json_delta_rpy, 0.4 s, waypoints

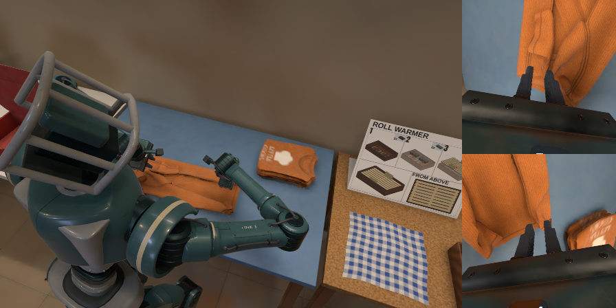R 478 -148 880, 44 11 -89, 86 23 45, 18. L 369 163 890, 45 9 -89, -86 -22 -46, 21. Base. Camera -180 -492 1808, 60 32 -73, 51 -86 4

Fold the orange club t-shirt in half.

{"right": {"position": {"x": 0.3, "y": -0.2, "z": -0.6}, "rotation": {"roll": 0.0, "pitch": 0.0, "yaw": -0.1}}, "left": {"position": {"x": 0.2, "y": 0.0, "z": -0.2}, "rotation": {"roll": 0.1, "pitch": 0.0, "yaw": 0.0}}, "base": {"forward": 0.9, "left": -7.1, "turn_left": 0.2}}
